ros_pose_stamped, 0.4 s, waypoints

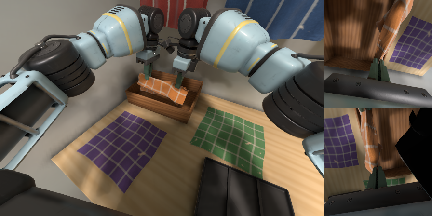R 626 35 175, 1 12 -99, 97 -23 -2, 2. L 668 180 173, -6 12 -99, -97 24 9, 5. Base. Head 12 45. Camera 215 17 443, 69 15 -71, 21 -98 0
right_pose: {position: {x: 0.6259, y: 0.0353, z: 0.1747}, orientation: {x: -0.784, y: -0.618, z: -0.038, w: 0.044}}
right_gripper: {position: 0.0025}
left_pose: {position: {x: 0.6677, y: 0.1803, z: 0.1731}, orientation: {x: -0.614, y: 0.786, z: 0.066, w: 0.010}}
left_gripper: {position: 0.0046}
base: {forward: 0.0000, left: 0.0000, turn_left: 0.000}
head: {pan: 0.210, tilt: 0.785}

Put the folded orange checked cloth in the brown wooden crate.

right_pose: {position: {x: 0.6314, y: 0.0371, z: 0.1023}, orientation: {x: -0.785, y: -0.617, z: -0.036, w: 0.048}}
right_gripper: {position: 0.0000}
left_pose: {position: {x: 0.6728, y: 0.1827, z: 0.0985}, orientation: {x: -0.611, y: 0.787, z: 0.086, w: -0.006}}
left_gripper: {position: 0.0000}
base: {forward: 0.0000, left: 0.0002, turn_left: 0.000}
